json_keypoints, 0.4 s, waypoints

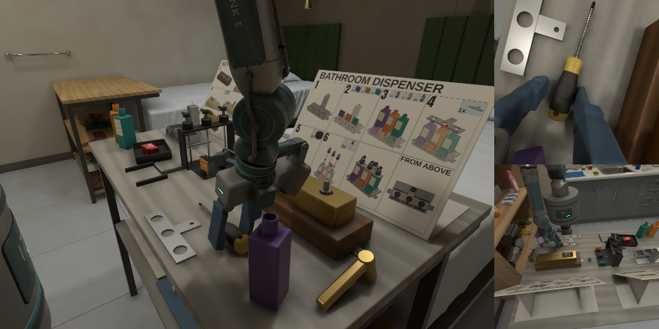R 485 -93 18, 3 26 -96, 99 -12 -1, 47. Camera 195 -447 357, 60 69 -40, 75 -66 -2
{"arm": {"points": [482.1, -124.8, 134.0, 451.7, -89.3, 18.4, 518.6, -97.2, 18.1]}}

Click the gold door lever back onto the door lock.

{"arm": {"points": [485.3, -128.9, 158.8, 455.5, -92.5, 43.3, 522.4, -100.6, 43.2]}}
